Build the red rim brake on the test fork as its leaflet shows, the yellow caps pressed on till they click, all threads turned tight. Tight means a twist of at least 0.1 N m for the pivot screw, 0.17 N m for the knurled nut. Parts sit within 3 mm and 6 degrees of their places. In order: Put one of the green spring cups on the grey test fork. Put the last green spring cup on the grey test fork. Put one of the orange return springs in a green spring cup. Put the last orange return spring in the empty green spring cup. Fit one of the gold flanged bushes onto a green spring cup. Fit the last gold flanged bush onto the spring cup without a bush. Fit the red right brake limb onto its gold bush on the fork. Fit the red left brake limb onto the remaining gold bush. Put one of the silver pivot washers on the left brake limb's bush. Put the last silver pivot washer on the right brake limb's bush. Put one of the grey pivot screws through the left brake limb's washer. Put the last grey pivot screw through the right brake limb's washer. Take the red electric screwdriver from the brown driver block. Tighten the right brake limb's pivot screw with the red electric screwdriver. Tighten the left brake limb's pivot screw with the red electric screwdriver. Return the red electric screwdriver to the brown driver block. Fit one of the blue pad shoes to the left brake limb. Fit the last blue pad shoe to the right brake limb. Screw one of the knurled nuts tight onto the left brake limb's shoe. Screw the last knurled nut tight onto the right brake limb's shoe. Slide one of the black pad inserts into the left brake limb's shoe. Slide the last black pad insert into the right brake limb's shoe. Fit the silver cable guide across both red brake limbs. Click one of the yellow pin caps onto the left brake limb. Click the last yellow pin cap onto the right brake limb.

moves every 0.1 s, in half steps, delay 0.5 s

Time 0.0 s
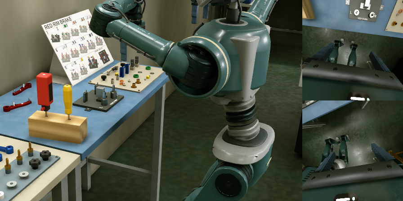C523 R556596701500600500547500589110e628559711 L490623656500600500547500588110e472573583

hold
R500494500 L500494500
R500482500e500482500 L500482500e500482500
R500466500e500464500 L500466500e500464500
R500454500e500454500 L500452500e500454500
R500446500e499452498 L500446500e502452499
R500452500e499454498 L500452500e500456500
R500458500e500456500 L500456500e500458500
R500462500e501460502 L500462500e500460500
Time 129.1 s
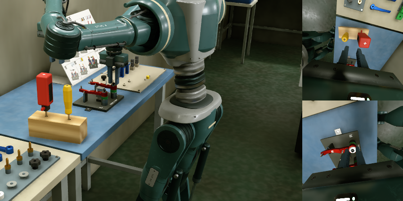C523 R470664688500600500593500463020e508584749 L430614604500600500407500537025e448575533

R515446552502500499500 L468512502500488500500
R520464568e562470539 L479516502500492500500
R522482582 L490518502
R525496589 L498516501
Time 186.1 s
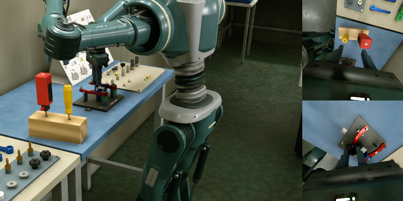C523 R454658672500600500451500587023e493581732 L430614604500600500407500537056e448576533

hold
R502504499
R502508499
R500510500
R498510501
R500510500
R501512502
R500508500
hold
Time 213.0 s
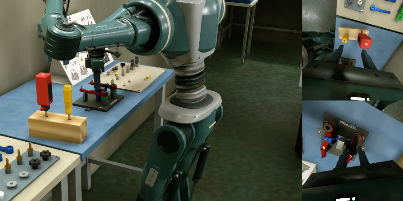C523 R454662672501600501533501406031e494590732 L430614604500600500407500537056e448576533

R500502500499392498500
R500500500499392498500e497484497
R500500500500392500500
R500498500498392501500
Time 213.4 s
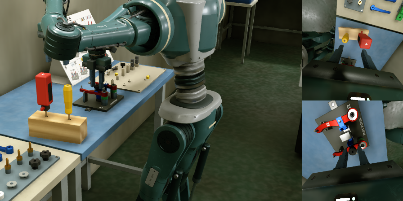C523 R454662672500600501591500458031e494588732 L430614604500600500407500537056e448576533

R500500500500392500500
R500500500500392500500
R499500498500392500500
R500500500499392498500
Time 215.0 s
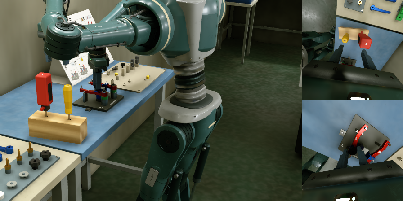C523 R454662672500600500462500592025e493583732 L430614604500600500407500537056e448576533

R500500500500590500500
R500500500500608500500
R500500500500608500500
R500500500500606500500
R500500500500606500500e500500500
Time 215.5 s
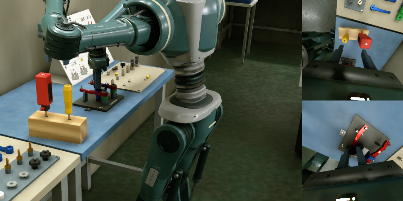C523 R454662672500600500473500596023e493583732 L430614604500600500407500537056e448576533

R501500502500606500500
R501500502500608500500
R500500500500608500500
R500500500500608500500
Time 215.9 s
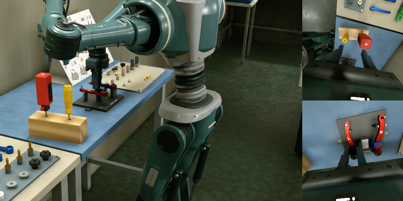C523 R454662672500600500542500591023e493584732 L430614604500600500407500537056e448576533

R500500500500606500500
R500500500500608500500
R500500500502608499500
R501500502502608499500
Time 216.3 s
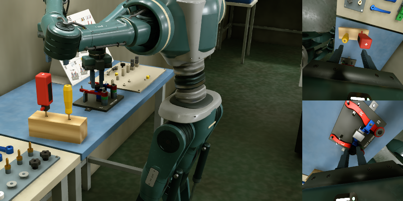C523 R454662672500600501597500524023e493586732 L430614604500600500407500537056e448576533

R500500500500608500500
R500500500500608500500
R500500500500608500500e499504498
R500500500500606500500
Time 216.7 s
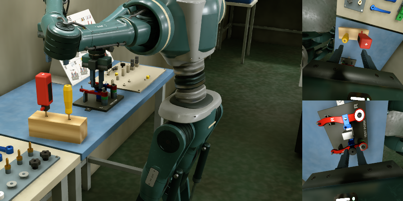C523 R454662672500600501590500456023e494587732 L430614604500600500407500537056e448576533

R500500500500606500500
R500500500500604500500
R500500500500586500500
R500500500500566500500
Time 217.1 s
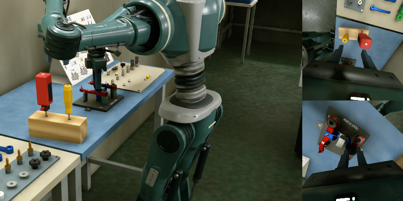C523 R454662672500600501521501402023e494590733 L430614604500600500407500537056e448576533

R500500500500556500500
R500500500500556500500
R500500500500556500500
R500500500500552500500
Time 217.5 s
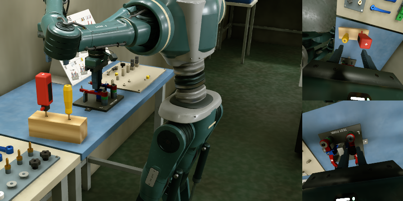C523 R454662672500600500451500413023e495592733 L430614604500600500407500537056e448576533

R500500500500540500500
R500500500500528500500
R500500500500498500500
hold
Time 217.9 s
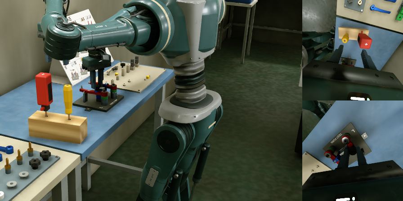C523 R454662672500600500423500436023e495593733 L430614604500600500407500537056e448576533

hold
hold
hold
R500500500500498500510
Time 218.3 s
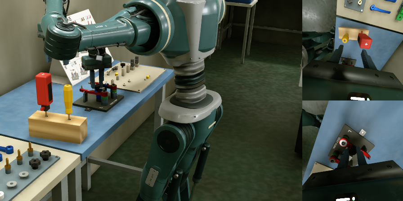C523 R454662672500600500410500457023e495594733 L430614604500600500407500537056e448576533

R500500500500498500509
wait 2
R500498500
R501486502
R502470506500498500500
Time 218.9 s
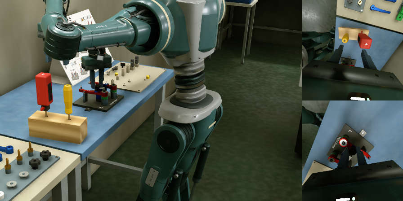C523 R454662672500600500412500452026e495594733 L430614604500600500407500537056e448576533

R503466516500492500500
R504474531500484500504
R508486549500474500500
R511494563500466500500
R513500581500456500500
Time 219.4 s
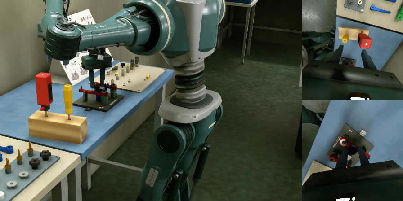C523 R454660672500600500413500452032e496593734 L430614604500600500407500537056e448576533

R514502596500448500500
R516500604500444500500
R518500603500442500500
R516500606500442500500
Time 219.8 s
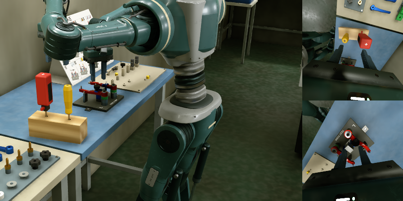C523 R455655680500600500421500439036e501589741 L430614604500600500407500537056e448576533

R516500606500442500500
R516500606500442500500
R516500604500442500500e557486528
R516500604500442500500e556486524
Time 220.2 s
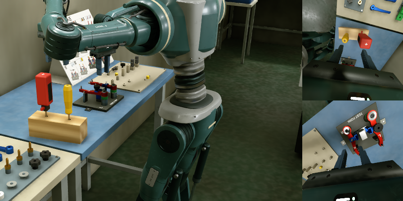C523 R458656698500600500445500417036e511588751 L430614604500600500407500537056e448576533

R516500606501442502500e554492521
R516500604501442502500e548494517
R516500606503440501500
R518500605502442499500
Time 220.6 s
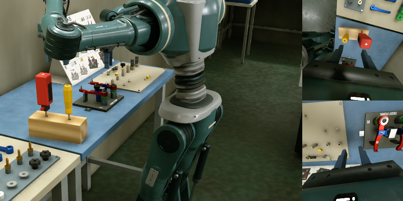C523 R462656721500600499485499401036e525586760 L430614604500600500407500537056e448576533

R516500606500442500500
R516500604500442500500
R516500604500442500500
R515504598500446500500
